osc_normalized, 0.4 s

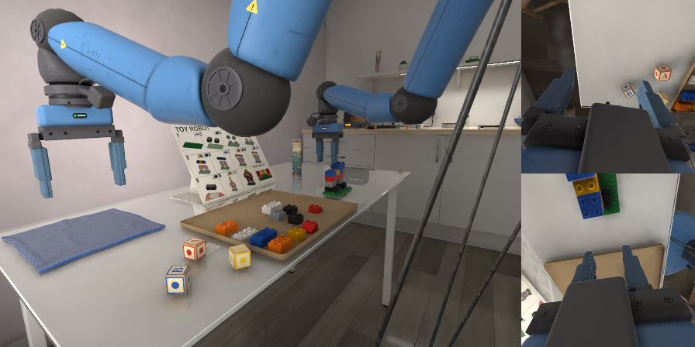R 518 -364 137, 0 0 -100, -99 -13 0, 41. L 509 373 183, 0 0 -100, 0 -100 0, 94. Base. Camera -17 484 276, 70 -69 -19, -70 -71 -3

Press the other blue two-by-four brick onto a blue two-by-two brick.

[-0.142, 0.574, -0.072, 0.005, -0.009, 0.014, 0.12, 0.000, 0.000, 0.000, 0.000, 0.000, 0.000, -1.00, 0.000, 0.000, 0.000]
